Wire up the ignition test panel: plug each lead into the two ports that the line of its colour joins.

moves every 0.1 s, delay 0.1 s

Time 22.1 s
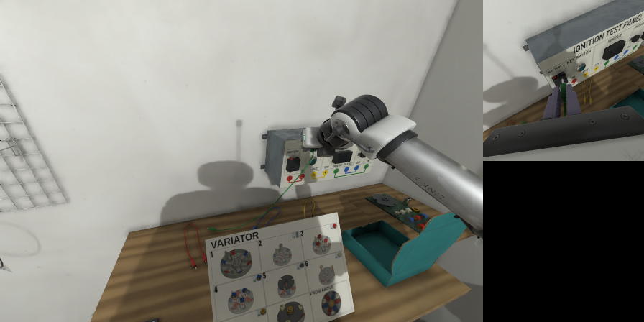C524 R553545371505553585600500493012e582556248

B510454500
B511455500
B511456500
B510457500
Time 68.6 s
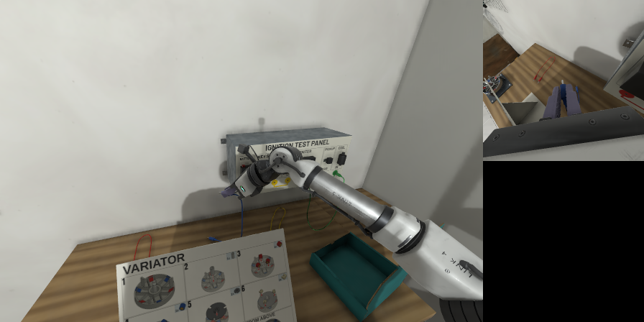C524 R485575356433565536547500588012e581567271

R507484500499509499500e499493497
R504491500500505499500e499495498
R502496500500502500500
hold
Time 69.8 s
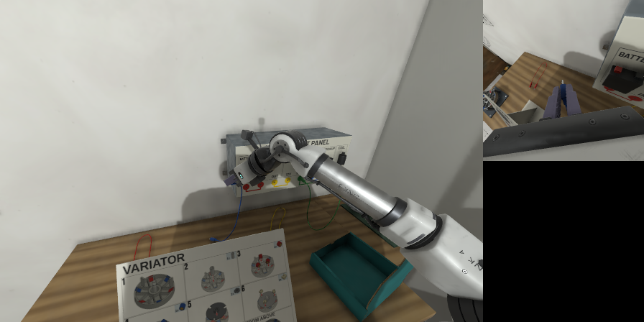C524 R486567358438564545558499581012e580564271

R482471530513509511500
R482469531514510512500
R481468532514510513500
R481468532514509513500
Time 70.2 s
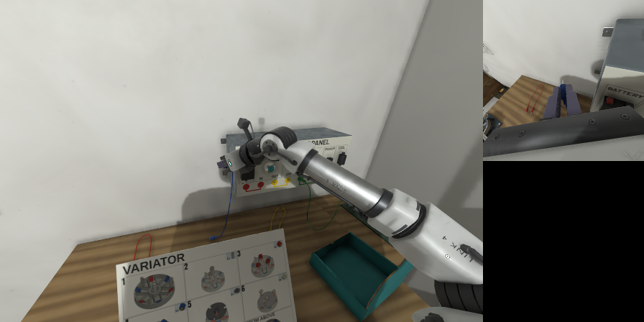C524 R479556370436546561567496574012e578561274

R482467532514509512500e487478510
R483467531514510512500e487489518
R484468529513510512500e488508530
R486471528512511511500e488522538
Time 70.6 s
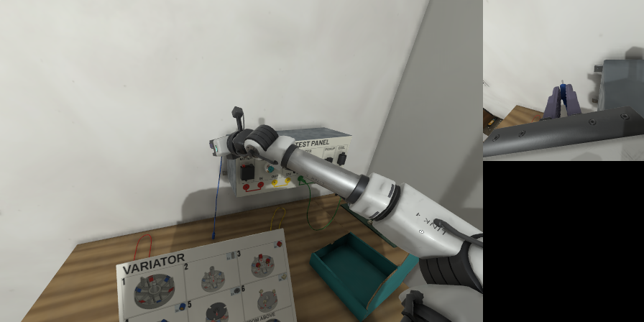C524 R471541384439519577578496563012e572555283

R490474526511513509500
R494477522509515507500
R499481519507516505500
R503484516505517504500
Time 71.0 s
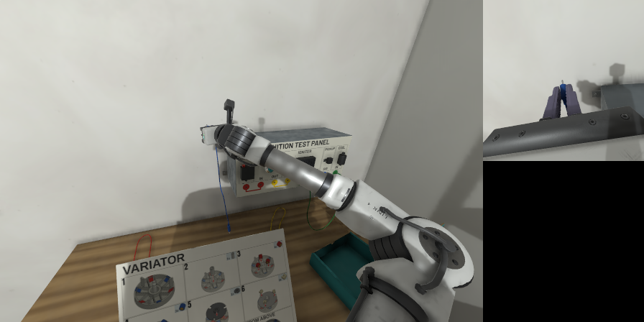C524 R467533393450503587587498550012e567561294

R506488514503519502500
R507489512502520501500
R508490510501520500500e480481512
R510492509501520500500e479478510
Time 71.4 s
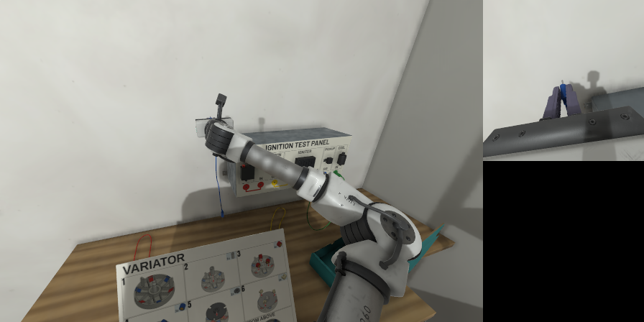C524 R469527399474497597597500526012e559561303

R510492508500520500500
R510492508500520500500
R510492508500520500500
R511493508500520500500
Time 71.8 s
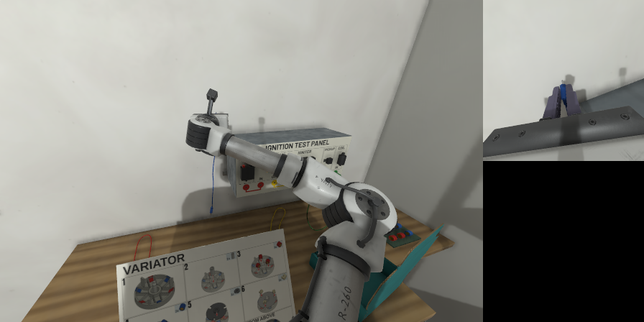C524 R473524403505497600600500495012e547551308

R513492508499520500500
R515493508499518500500
R520493508498516501500
R526493509496514502500
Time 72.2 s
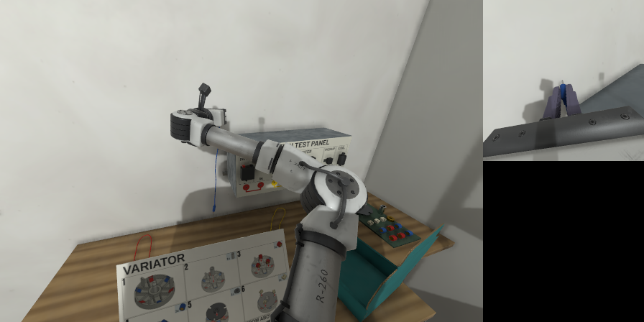C524 R478521407529498596596499471012e539546311

R535492512494511503500
R542493513493507503500
R550494515492504504500
R554495515492503504500
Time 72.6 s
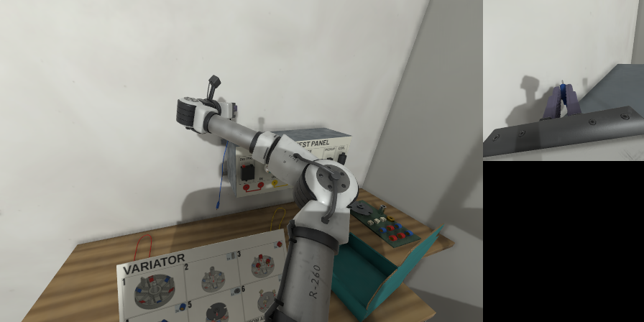C524 R491518411544506590590500456012e537544311

R556495515493502504500
R556497514494501503500
R557498513496500502500
R557500512498500501500
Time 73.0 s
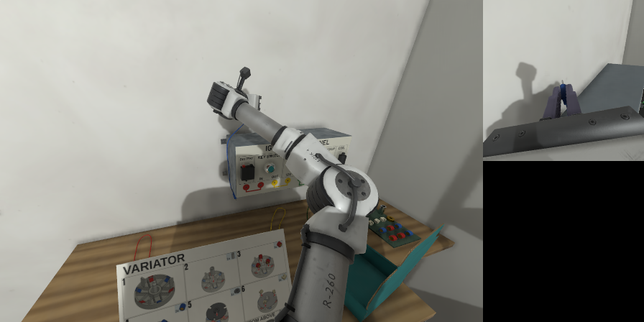C524 R514516418546518587588500453012e543545308

R557501512
R557502512500499500500
R557502511
R557502511501499500500
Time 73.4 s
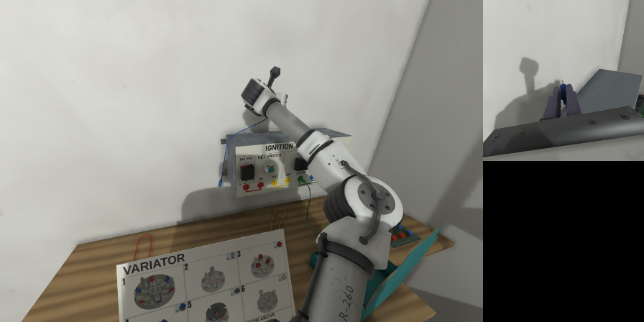C524 R540516424545520587589500454012e552550303

R557502511501499500500
R557502512501498499500
R557503511
R557502511
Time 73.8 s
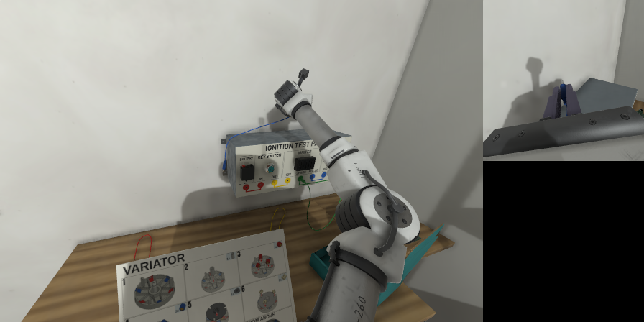C524 R564517429544519588590500455012e556553302

R556503511501499500500
R554503510
R549504504500498500500
R541504495499496500500
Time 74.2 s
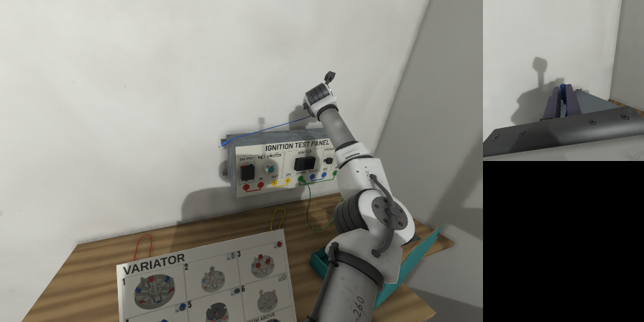C524 R584518433543518589590500457012e555555304

R526507479497493500500
R512509463496491501500
R501511451494489502500
R494512445493488502500
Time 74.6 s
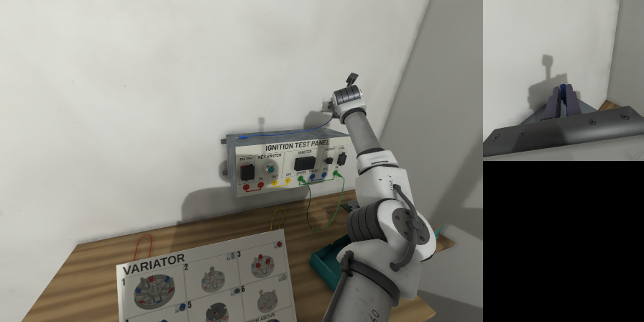C524 R596521426535521591593499464012e563558297

R490513443493487502500
R490514443493487502500e529511448
R491513445493487502500
R491512449493488502500
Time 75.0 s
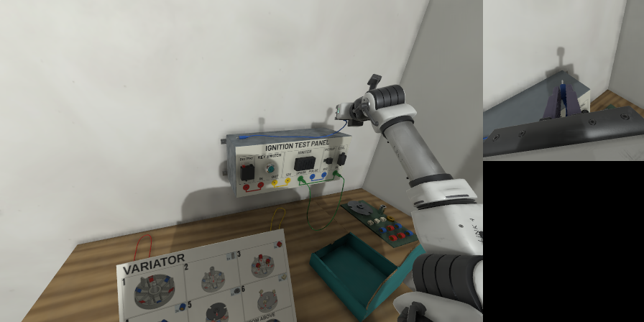C524 R594526403519529594598499480012e578564277

R492510461494491502500
R494508474496494501500
R496504487497496501500
R499502495
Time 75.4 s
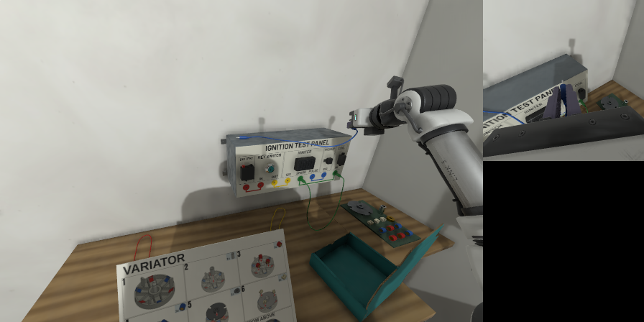C524 R591529386507536593600499493012e583568264

hold
hold
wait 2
R499501501
R495508503500498500500e501501498
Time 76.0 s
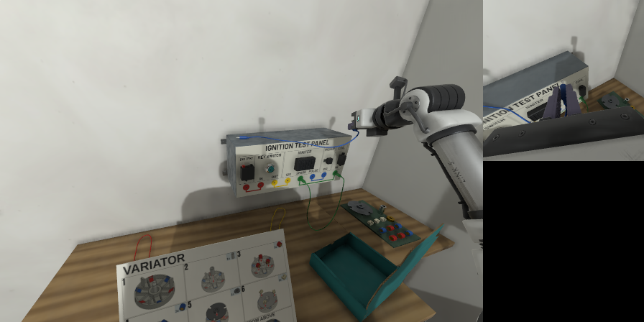C524 R591530385505538592600500494012e583568263

R489520507498494500500e501502495
R484535510497489500500e502501491
R481550511495486500500e503502488
R481562509495484499500e504502485
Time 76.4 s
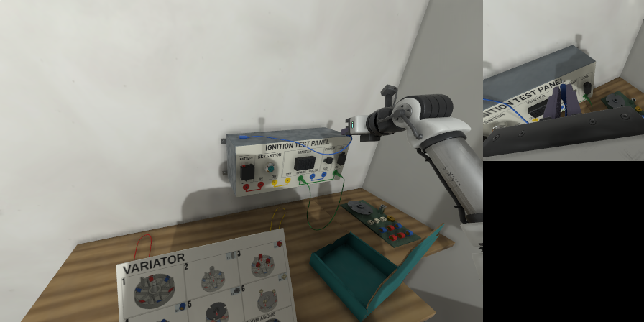C524 R586540388496540591600500505012e584568260

R483570505494485499500e503500482
R490573499494487499500e503500482
R496569495494490499500e501495483
R501560492495493499500e500493483
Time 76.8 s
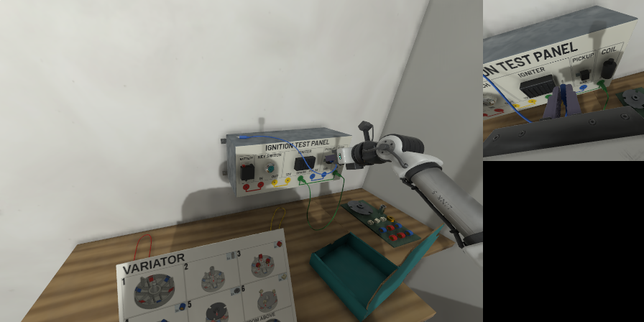C524 R580565390481547586598499522012e585569255

R504548490496497500500e500494487
R504533492497499500500e500496492
R503519495e500498495
Re500499499
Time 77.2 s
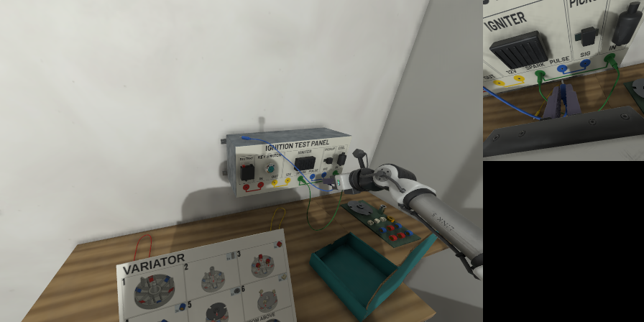C524 R581586386476552582596500528012e585567249

hold
hold
hold
hold
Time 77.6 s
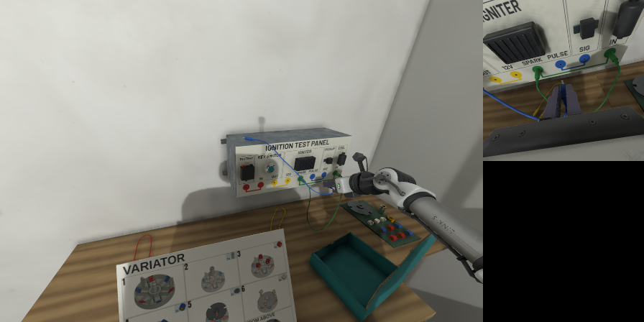C524 R581587386476552582596500528012e585567249

R499500503
R498501506
R497503512
R496503516
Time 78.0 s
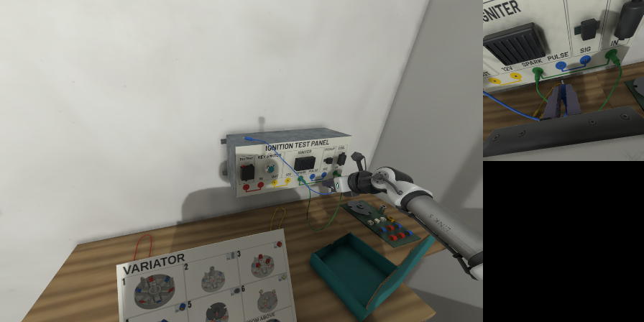C524 R581588388476552582596500528012e585567250

R495503518500500499500
R495503517
R496502514
R498502509
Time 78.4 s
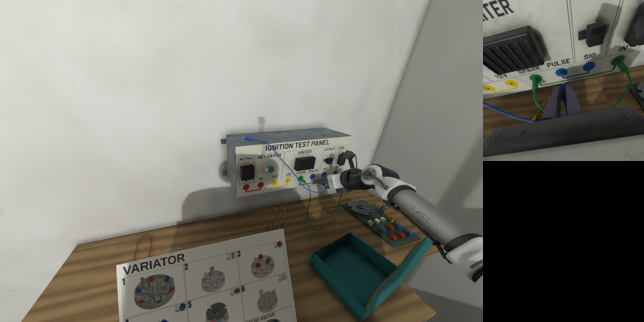C524 R579589395476553582596500528012e584567256

R499501505
hold
hold
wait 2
R499500502
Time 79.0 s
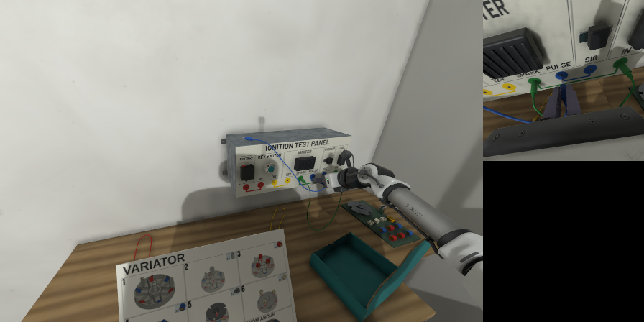C524 R578589397476553582596499528012e584567259

R498500504
R498501505
R498500506
R498500506
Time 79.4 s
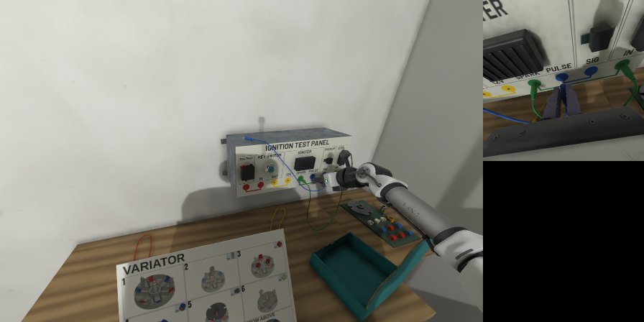C524 R578589399476553582596499528012e584567261

R498500506
R499500506
R498500507
R498500505
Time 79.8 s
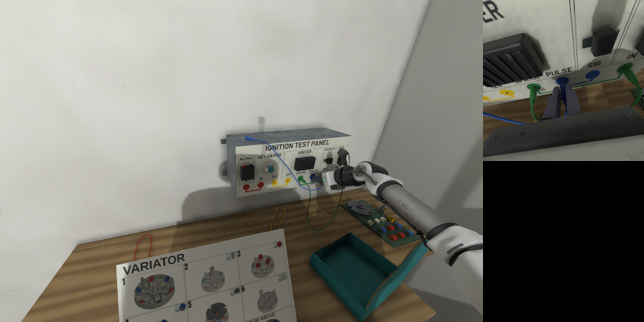C524 R577590401476553582596500528012e583567263

R498500503500500500500
R499500502
hold
hold
R498500505
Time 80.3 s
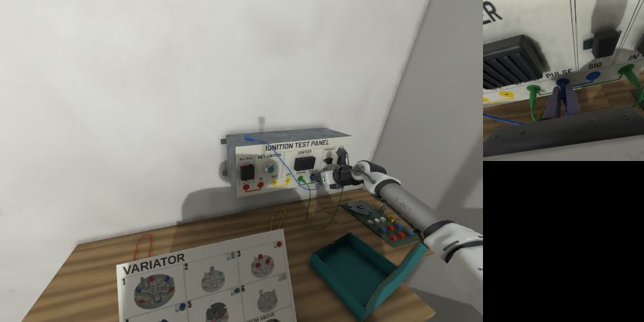C524 R577590401476553581596500528012e583567264

R497500508
R497500510
R496500512
R496500513
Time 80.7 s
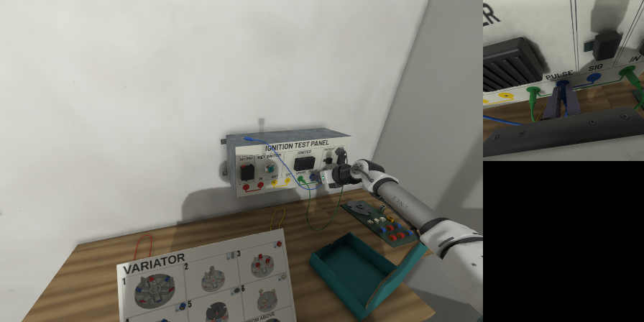C524 R576590403476554581596500529012e582567267

R496500512
hold
hold
R498500507
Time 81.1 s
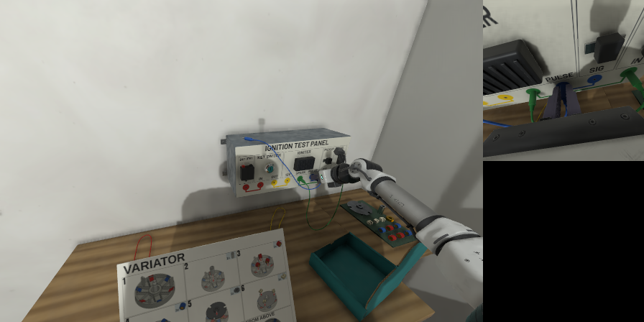C524 R576590404476554581596500529012e582567267

R499500503
R500500500
R500500497
hold
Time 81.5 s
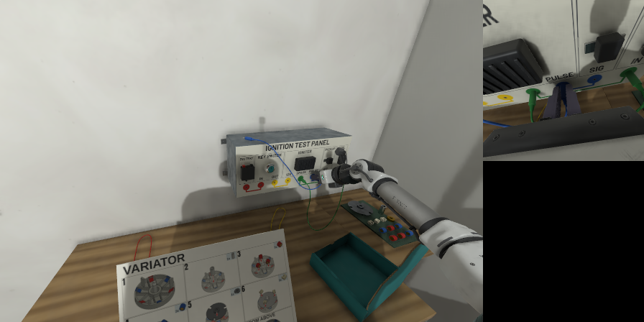C524 R577590403477553582596499528012e582567265

hold
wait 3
R499499499
R499499501499499500513
R499499502
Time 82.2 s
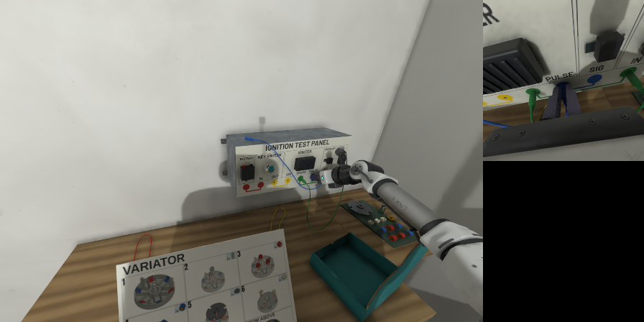C524 R577590403477553582596499528012e582567265

hold
hold
R499500501
hold
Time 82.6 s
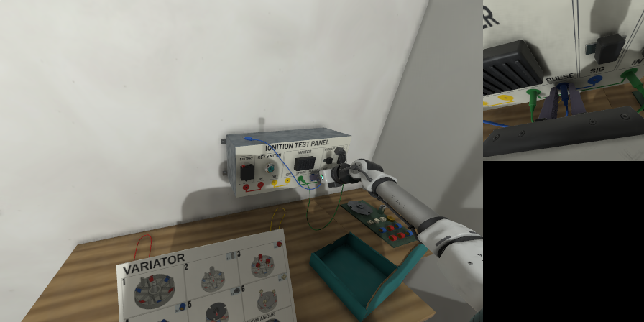C524 R576589404476553581596500529025e582567266

R501500498
R502497494
R503493488
R501486478
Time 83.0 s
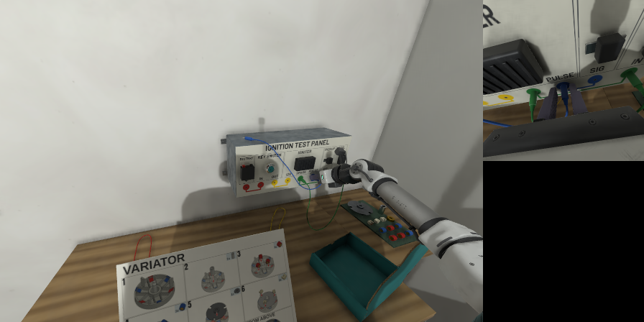C524 R577589403476553581596500529025e582567265

R498479470498500499500
R488473468497498499500
R477468471496496499505
R469464480498494500500e493476487
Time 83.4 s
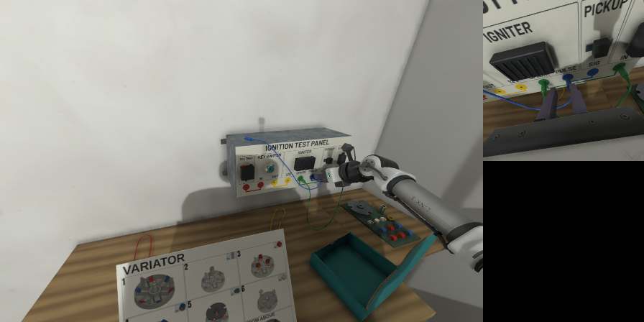C524 R575581392476555580596499529025e583561256

R464459488500492501510
R462457495503490503500
R461455500505489504505
R461454503507488504500
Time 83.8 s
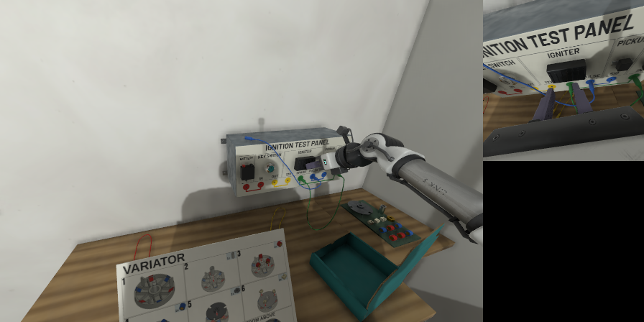C524 R559563386465554577591501541040e580553253

R460455504507487503503
R459459505505486502500
R458463506503485501500
R457469507500484499500
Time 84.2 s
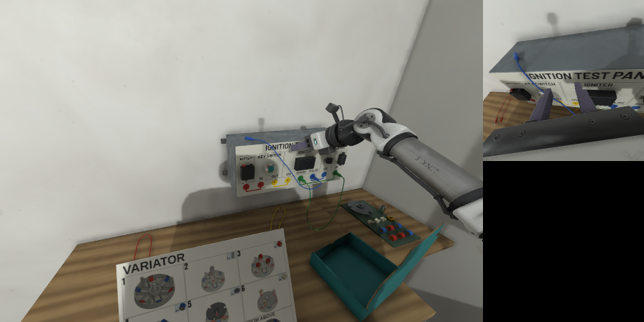C524 R543545387450546573582500557043e578552263

R456474508498483498500
R455477509497482496500e479494548
R455481509496482495500e474494550
R456486509495483495500e470494547
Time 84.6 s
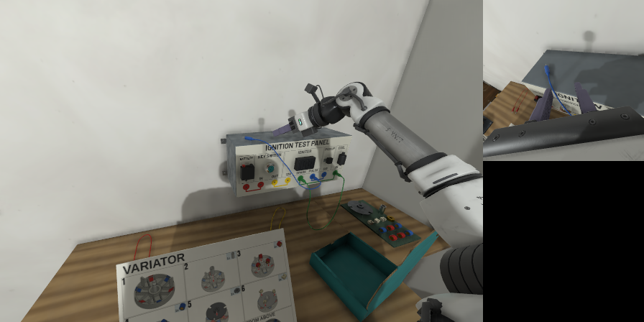C524 R527535390437550560568499573043e573550276

R459490509496484496500e468496545
R465500509497488497500e475501535
R473510509498493498500
R483514507499497499500
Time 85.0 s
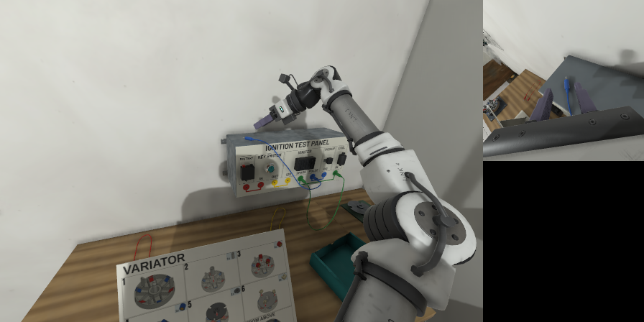C524 R509532394429557540549500587043e560549296

R490512504
R496507502
hold
hold
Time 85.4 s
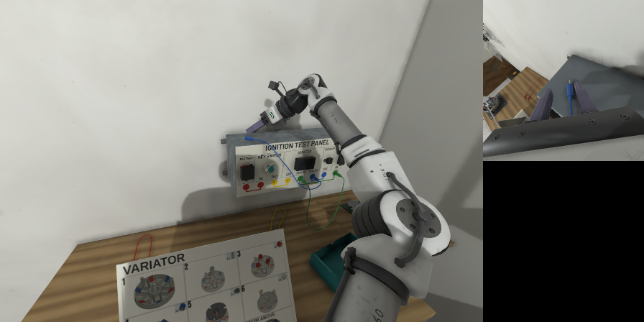C524 R505536395428558539548500588043e559551297

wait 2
R498504504500502500480
R497507508500505500500
R496511509500506500500
R497512508500505500500
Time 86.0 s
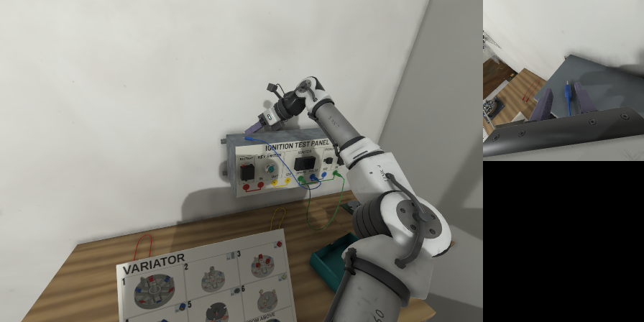C524 R504539398430558543552500585042e560551296

R498513505500503500500
R499512502
R500510501500501500500
R500507500
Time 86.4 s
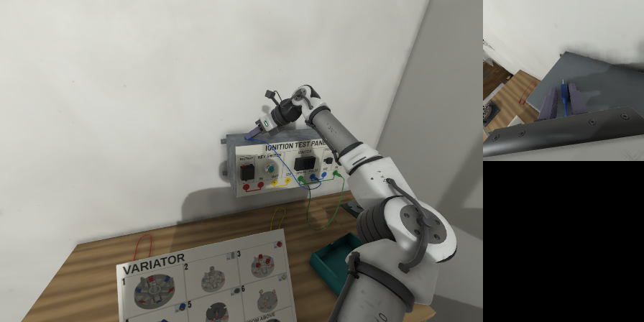C524 R503544399432558545555500584023e562553296

R500504500
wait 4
R500503500
R500504500
R500505500
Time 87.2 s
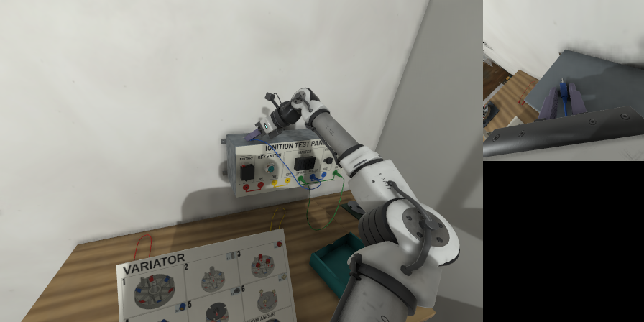C524 R504544399432557545555500583022e563554295

hold
hold
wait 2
R500504500499499499497
R500503500499499499478
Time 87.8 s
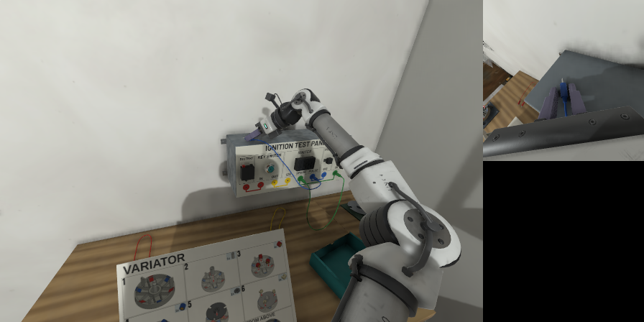C524 R504544399431557545555500583022e563554295

R500502500
hold
R500502501
hold
hold
